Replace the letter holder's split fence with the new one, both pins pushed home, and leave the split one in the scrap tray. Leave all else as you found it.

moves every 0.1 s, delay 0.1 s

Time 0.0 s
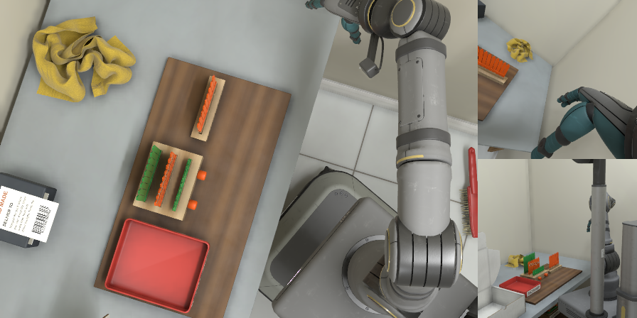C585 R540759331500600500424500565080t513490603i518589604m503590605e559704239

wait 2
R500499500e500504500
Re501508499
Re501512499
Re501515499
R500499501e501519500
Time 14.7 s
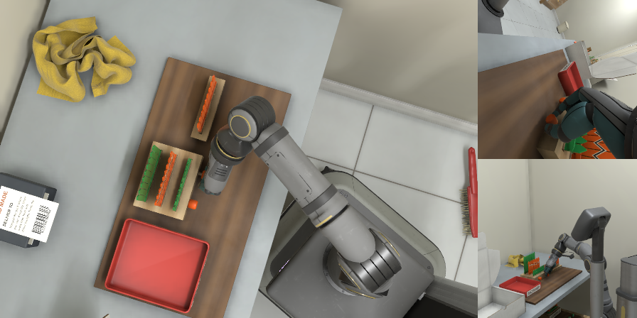C585 R485808269466593510471500404006t513525604i513551605m505538554e556773231

R502500500
R502500500
R502500500
R503500499
hold
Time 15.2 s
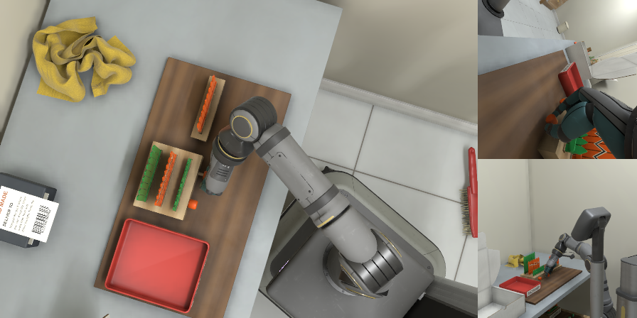C585 R486808269466593510471500404006t513525604i513551605m505538554e557773231

R503499500
R502499500
R502499500
hold
R501500500
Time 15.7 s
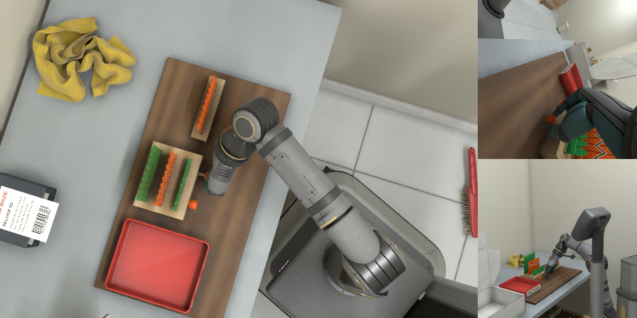C585 R487808269466593510471500404006t513525604i513551605m505538554e558772231

hold
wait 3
R502500500
R503500500
hold
R502499500
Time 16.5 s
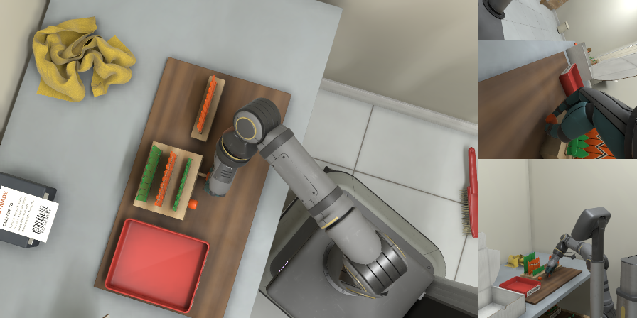C585 R487808268466593510471500404006t513525604i513551605m505538554e559772230

R502499500
R503499500
R503500500
R503500500
hold
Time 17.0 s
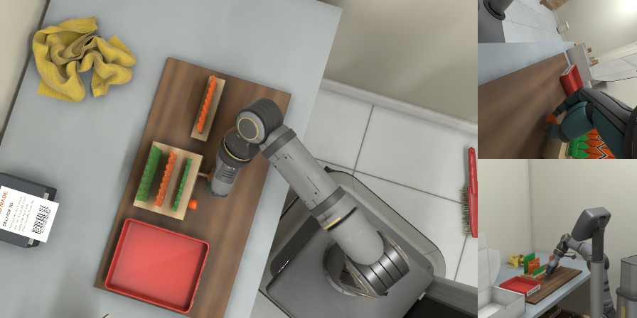C585 R488808268466593510471500404006t513525604i513551605m505538554e559772230

R502499499
R502499499
R503500499
R503500500
hold
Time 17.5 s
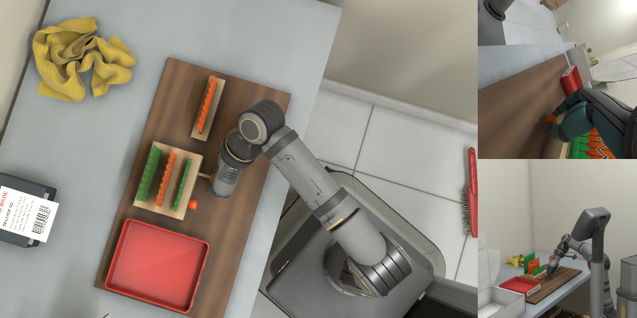C585 R489808268466593510471500404006t513525604i513551605m505538554e560772230

R502499500
R503500500
R503500500
R503500500
R503499500
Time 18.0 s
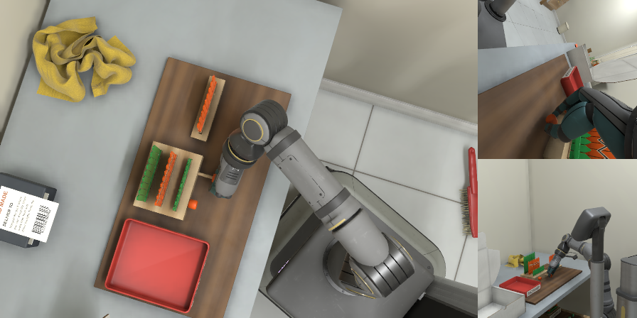C585 R490808268466593510471500404006t513525604i513551605m505538554e561772229

R503499499
R503500499
R503500499
hold
R503499500
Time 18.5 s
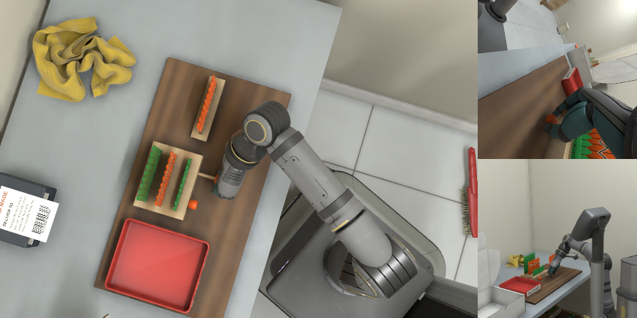C585 R491808267466593510471500404006t513525604i513551605m505538554e562772229

R503499500
R504500500
R503500499
R503500499
R503499499
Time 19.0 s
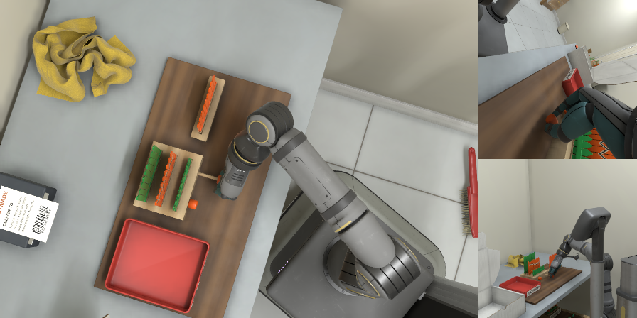C585 R493808267466593510471500404006t513525604i513551605m505538554e564772229

R504500500
R504500500
R504500500
R503499499
R503499499
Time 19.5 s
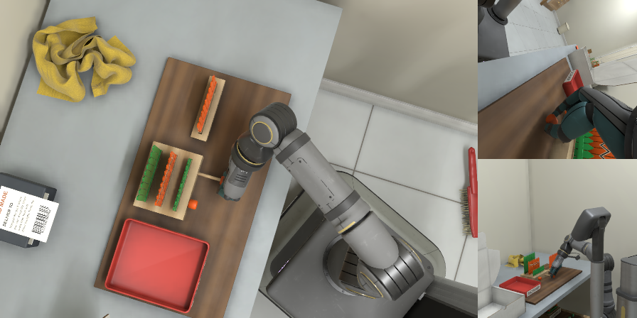C585 R494808266466593510471500404006t513525604i513551605m505538554e565771228

R503500499
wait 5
Rt502505499i501495499
Rt500502500i500498500
Rt500499500i500501500
Rt500499500i500501500
Rt500498500i500502500
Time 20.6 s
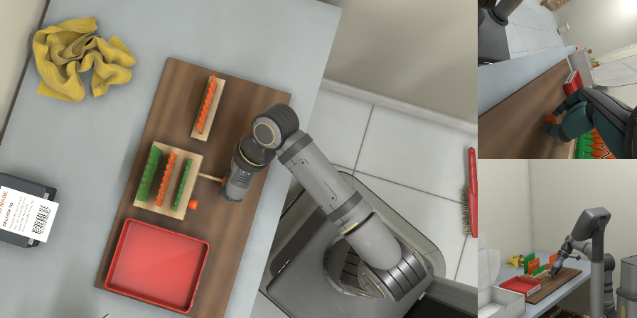C585 R495808266466593510471500404009t513523604i513553605m505538553e566771228

Rt500498500i500502500
Rt500496500i500504500
Ri500505500m500499502
Rt500498500i500505500m500499504
Rm500500505
R500498501m500500505
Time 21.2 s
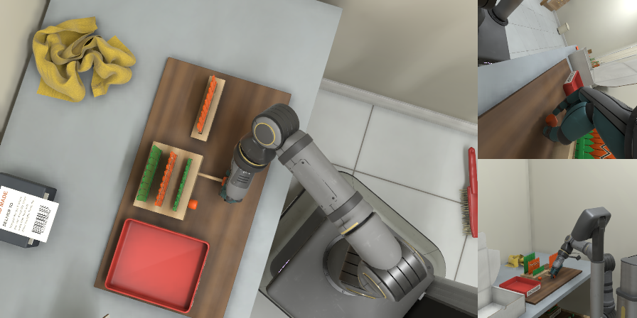C585 R495808266466593510471500404015t513520604i513558605m505537557e566771228

R500490500m500500505
R498482498
R490482490t500499501
R482488481m500500501
R476495474
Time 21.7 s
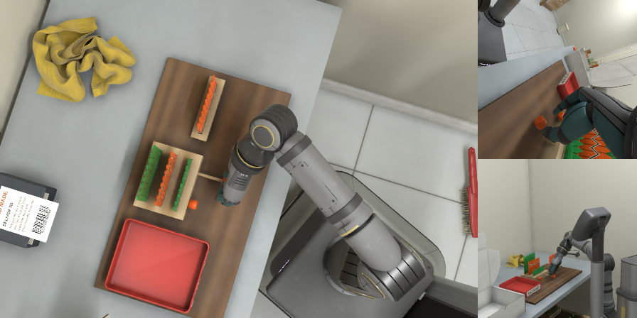C585 R492802263466593510471500404016t513519605i513559605m505537562e565771228

R475498472
R481500479
R489500488
R495500496
R498500498
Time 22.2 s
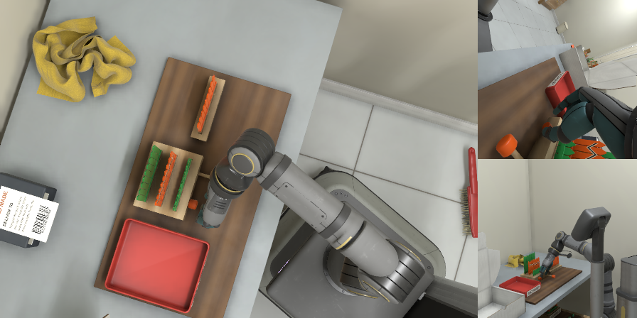C585 R485802254466593511471500404016t512519605i513559605m505537562e565771227

hold
hold
hold
R493508503
R486516505500499500500
R483517506
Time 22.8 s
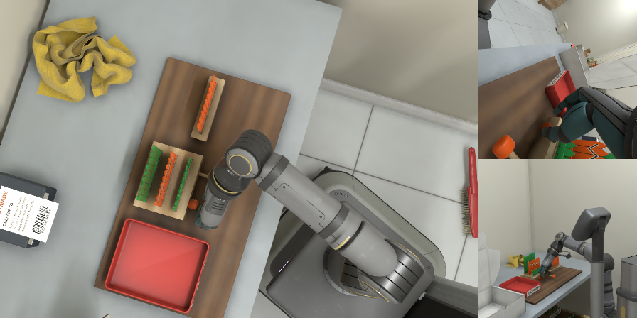C585 R482805254466593510471500404016t512519605i513559605m505537562e563772227

R487512505
R492506503
hold
hold
Rt500505500i500497500
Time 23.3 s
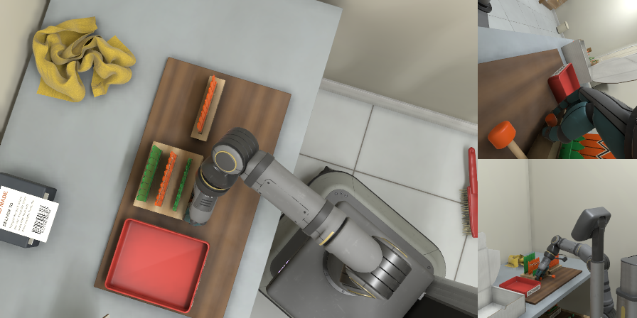C585 R478808255466593510471500404016t513519605i513559605m505537562e560772228

Rt500507500i500495500
hold
Rt500507500i500495500
Rt500506500i500495500
Rt500501499i500495500
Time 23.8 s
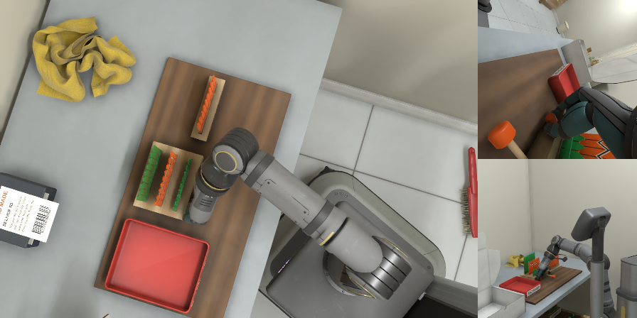C585 R478808255466593510471500404007t513526605i513553606m506537562e560772228

Rt500504498i500498499
Rt500509497i501494498m500500499
Rt500511497i501493497m500500497
hold
Ri501493498m500500497
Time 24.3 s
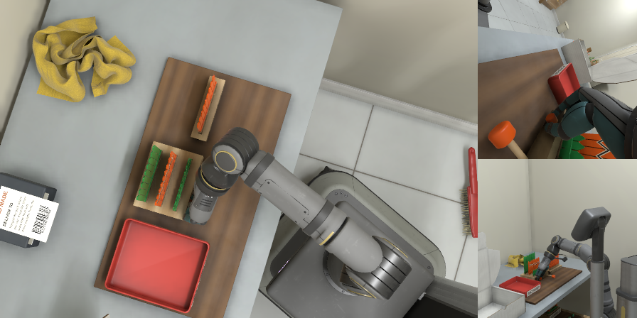C585 R478808255466593510471500404005t513527605i513552605m506537559e560772228

Rm500500497
hold
hold
R501499500i501492498m500500497
hold
R502499500
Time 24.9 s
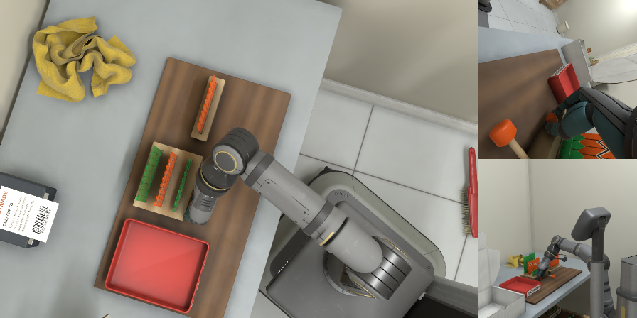C585 R479808255466593510471500404005t513527604i513553606m506537556e560772228

hold
R502500500
hold
R502500500
Rt502508498m500501499
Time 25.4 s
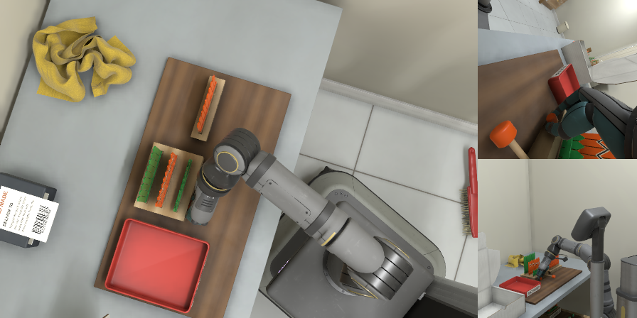C585 R479808255466593510471500404005t512527604i513553606m506537554e561772228

R502500500
R502500500
hold
R502499500
R502499500
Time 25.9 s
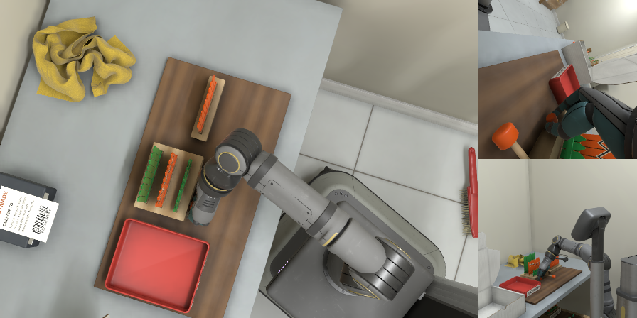C585 R480808255466593510471500404005t512527604i513553606m506538554e561772228

R502499500
R502500500
R502500500
R502500500
R502499500
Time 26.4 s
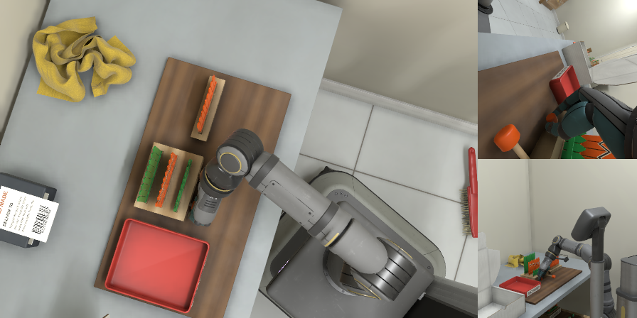C585 R480808255466593510471500404005t512527604i513553606m506538554e562772228

R502499500
R502499500
R502500500
R502500500
R502500500
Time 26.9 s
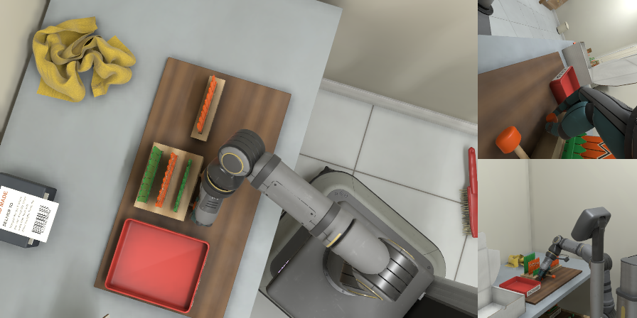C585 R481808255466593510472500404005t512527604i513553606m506538554e563772227

R502500499
R502499499
R503499500
hold
R502500500
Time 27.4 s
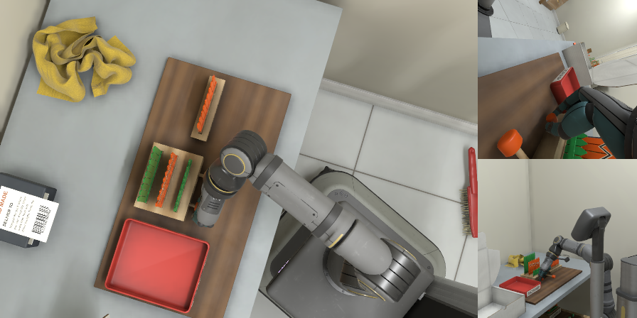C585 R482808254466593510472500404005t513527604i513553606m506538554e564771227

hold
hold
hold
R502499500
hold
R502500500
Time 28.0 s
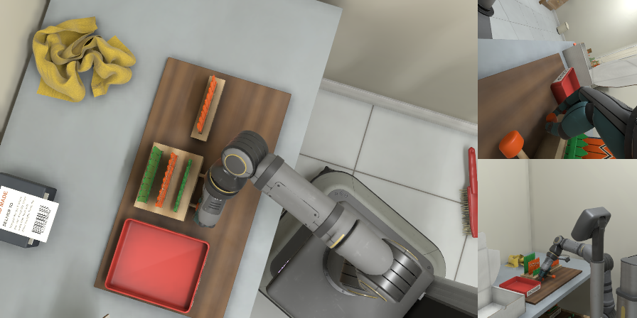C585 R483808254466593510472500404005t513527605i513553606m506538554e564771227

R502500500
R503500500
hold
R502500500
R502499500
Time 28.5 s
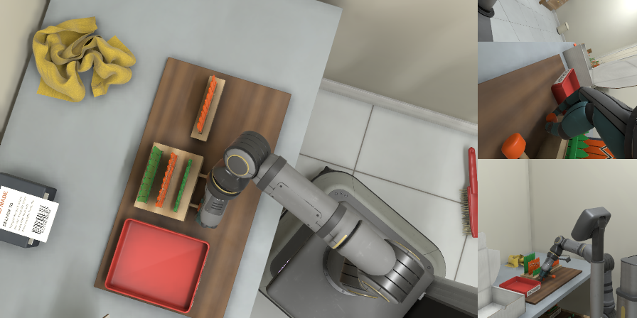C585 R483808254466593510472500404005t513527605i513553606m506538554e565771227

R502499500
R502499500
R503500500
hold
R503500500
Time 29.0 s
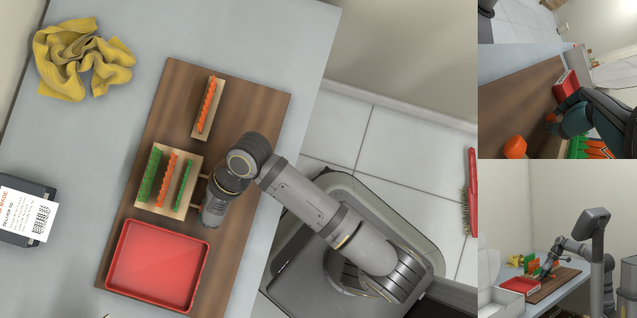C585 R484808254466593510472500404005t513527605i513553606m506538554e566771227

hold
R502499500
R502499500
R503500499
hold
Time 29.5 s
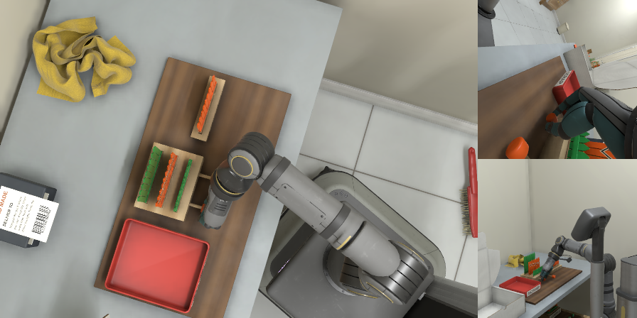C585 R485808253466593510472500404005t513527605i513553606m506538554e567771226

R503500500
R502499500
R503499500
hold
R503500500
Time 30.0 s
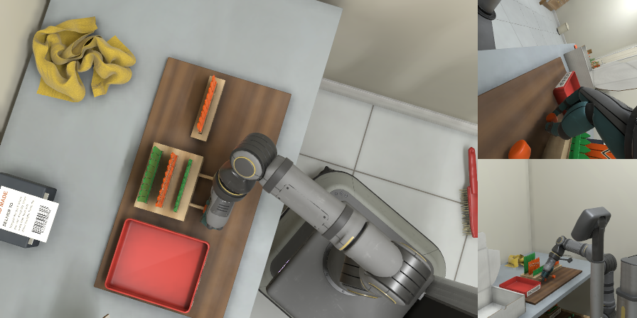C585 R486808253466593510472500404005t513527605i513553606m506538554e568771226

R503500500
hold
R503500500
R503500499
R503499499
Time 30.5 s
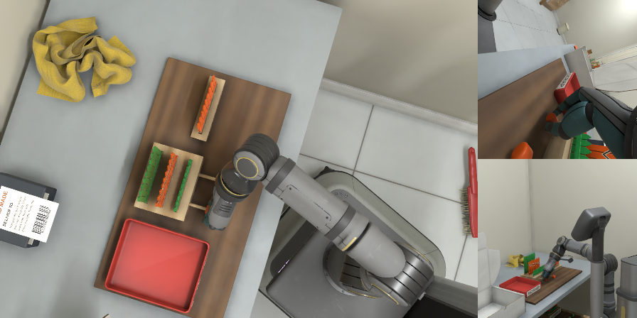C585 R487808253466593510472500404005t513527605i513553606m506538554e569771226

R503499500
R503499500
R503500500
R503500499
R503500499
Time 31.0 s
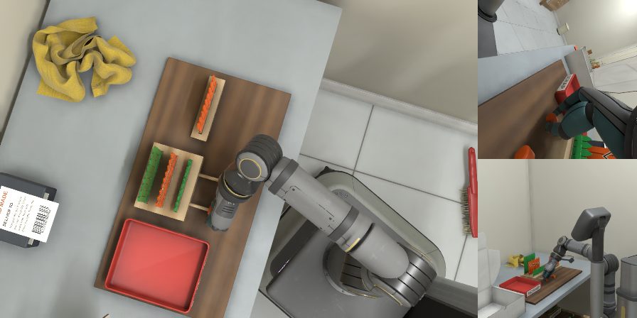C585 R488808252466593510472500404005t513527605i513553606m506538554e570771225

R504500500
R504500500
hold
R503499499
R503499499
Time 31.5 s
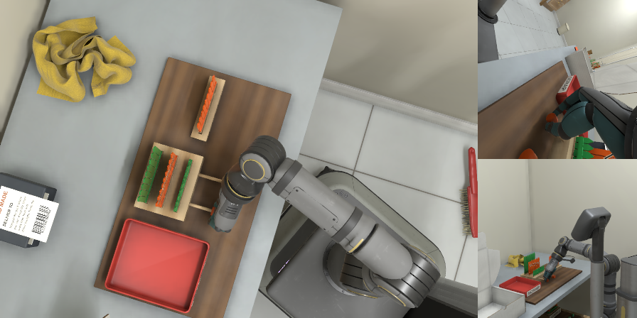C585 R490808252466593510472500404005t513527605i513553606m506538554e572771225

R504499499
R503500500
R502500500
hold
hold
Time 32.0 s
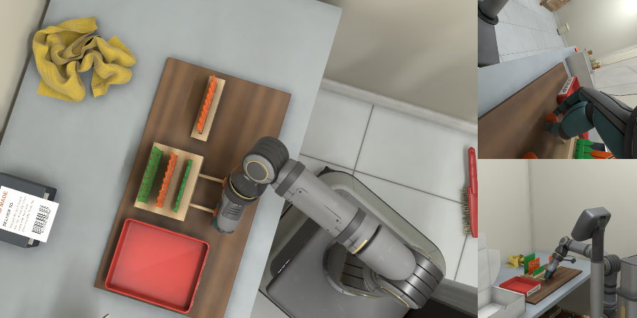C585 R491808252466593510472500404005t513527605i513553606m506538554e573771225

Rt501504499i500495499
Rt499500500i500499500
Rt500499500i500501500
Rt500499500i500501500
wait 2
R500497501t500495500i500504500
R500492501t500493500i500506500m500500502
R500481501i500505500m500498504
R500465501m500500505
